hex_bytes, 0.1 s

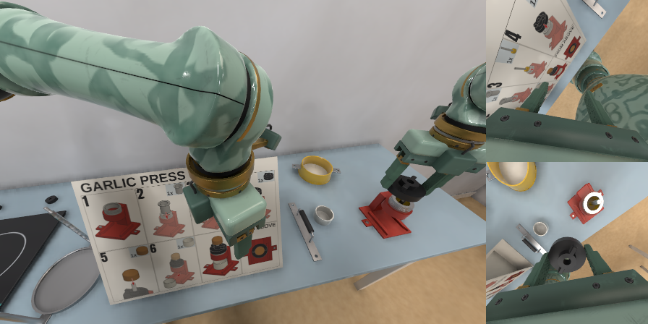R 356 280 240, -1 100 0, 97 1 -25, 64. L -23 260 132, 0 100 0, 52 0 -85, 70. Base. Head 4 41. Camera 510, 0 66 75, 100 0 0

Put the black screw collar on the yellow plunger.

85A85981E7F78066057998008008008008008005E0800800800800800
